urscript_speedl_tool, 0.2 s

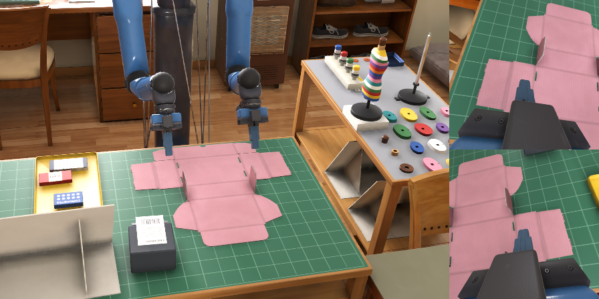R -111 1106 1564, 14 79 -60, -97 0 -23, 0. L 171 1108 1632, 14 79 -59, -97 0 -23, 0. Base. Camera 1190, 4 57 82, 100 -6 0

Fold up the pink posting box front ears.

speedl(in_tool([-0.178, 0.115, -0.049, 0.00, -0.22, -0.01]), a=5) # right
rq_move(255) # right
speedl(in_tool([-0.176, -0.115, -0.053, -0.01, -0.17, 0.00]), a=5) # left
rq_move(255) # left
set_base([0.000, 0.000, 0.00])
